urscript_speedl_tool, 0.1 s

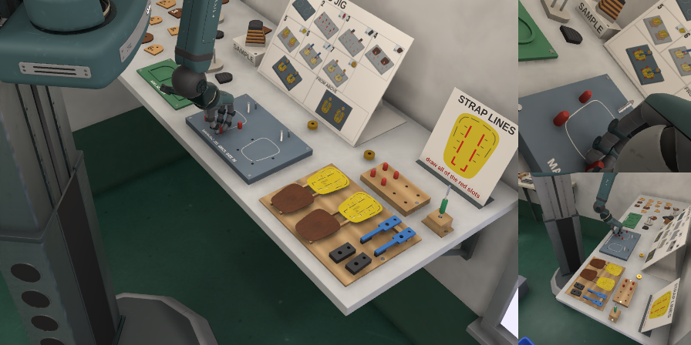R -84 968 1228, 0 100 0, 60 0 80, 2, tips 15 37 124, 24 54 125, 6 55 125. Base. Camera 1823, 1 67 74, 100 -2 0

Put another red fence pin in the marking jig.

speedl(in_tool([0.000, 0.000, 0.000, 0.00, 0.00, 0.00]), a=5)
rq_move(250)
set_thumb([0.000, -0.041, 0.010])
set_index([0.001, 0.021, 0.010])
set_middle([0.000, 0.020, 0.010])
set_base([0.000, 0.000, 0.00])
